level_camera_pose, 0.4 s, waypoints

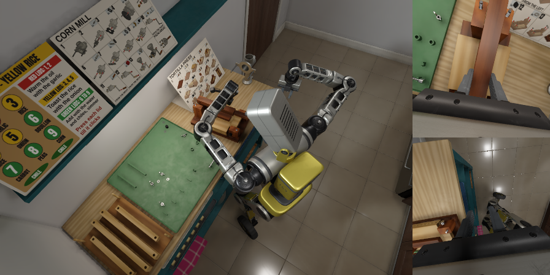R 357 1062 861, -1 100 0, 90 1 -43, 34. L -20 1104 838, -31 94 16, 46 0 89, 34. Base. Camera 1279, -8 87 49, 100 9 0
R589766465499600500590501457034 L495776460469594516546500589034 B500500500

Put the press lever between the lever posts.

L495777459476594525545488588000
